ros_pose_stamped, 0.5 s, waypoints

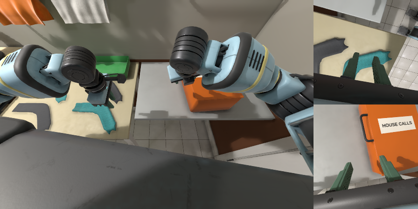R 521 -53 993, 52 -15 -84, 22 -93 30, 60. L 405 248 918, 12 2 -99, -98 -18 -12, 30. Base. Head 9 57. Camera 182 11 1299, 53 9 -84, 16 -99 0
right_pose: {position: {x: 0.5210, y: -0.0532, z: 0.9926}, orientation: {x: 0.947, y: 0.147, z: 0.258, w: 0.120}}
right_gripper: {position: 0.0600}
left_pose: {position: {x: 0.4046, y: 0.2479, z: 0.9183}, orientation: {x: -0.766, y: 0.640, z: -0.040, w: 0.045}}
left_gripper: {position: 0.0305}
base: {forward: 0.0000, left: 0.0000, turn_left: 0.000}
head: {pan: 0.160, tilt: 0.999}

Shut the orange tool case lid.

right_pose: {position: {x: 0.5130, y: -0.0551, z: 0.9969}, orientation: {x: 0.952, y: 0.143, z: 0.253, w: 0.099}}
left_pose: {position: {x: 0.4047, y: 0.2479, z: 0.9183}, orientation: {x: -0.766, y: 0.640, z: -0.040, w: 0.046}}
base: {forward: 0.0002, left: 0.0000, turn_left: 0.000}
head: {pan: 0.160, tilt: 0.998}
